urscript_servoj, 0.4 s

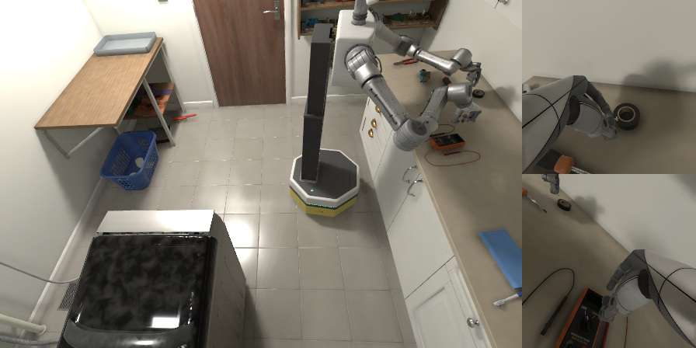R joints 43 64 -52 127 44 -66 52, 600 -227 1031, 0 0 -100, 94 35 0, 4, tips 17 36 122, 19 65 124, 7 47 80, -11 43 71. L joints 44 33 -48 86 13 -79 107, 783 211 955, 29 -25 -92, -67 -74 -1, 0, tips 19 -45 122, 20 -57 124, 7 -49 68, -11 -46 61. Torso joints 820. Base. Camera -41 -1453 2017, -20 60 -78, 97 22 -9
servoj([0.7429, 1.1249, -0.9072, 2.2148, 0.7624, -1.1568, 0.9018]) # right
rq_move(246) # right
set_thumb([0.017, 0.036, 0.122]) # right
set_index([0.019, 0.065, 0.124]) # right
set_middle([0.007, 0.047, 0.080]) # right
set_ring([-0.011, 0.043, 0.071]) # right
servoj([0.7706, 0.5704, -0.8331, 1.5067, 0.2348, -1.3770, 1.8624]) # left
rq_move(255) # left
set_thumb([0.019, -0.045, 0.122]) # left
set_index([0.020, -0.057, 0.124]) # left
set_middle([0.007, -0.049, 0.068]) # left
set_ring([-0.011, -0.046, 0.061]) # left
set_torso([0.820])
set_base([0.000, 0.000, 0.0000])

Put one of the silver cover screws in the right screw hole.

servoj([0.7423, 1.1234, -0.9083, 2.2133, 0.7600, -1.1565, 0.9016]) # right
set_thumb([0.018, 0.036, 0.123]) # right
set_middle([0.006, 0.047, 0.080]) # right
servoj([0.7026, 0.6403, -0.8881, 1.7541, 0.2869, -1.3224, 1.7336]) # left
rq_move(254) # left
set_thumb([0.020, -0.054, 0.119]) # left
set_index([0.021, -0.049, 0.120]) # left
set_base([0.000, 0.000, -0.0002])
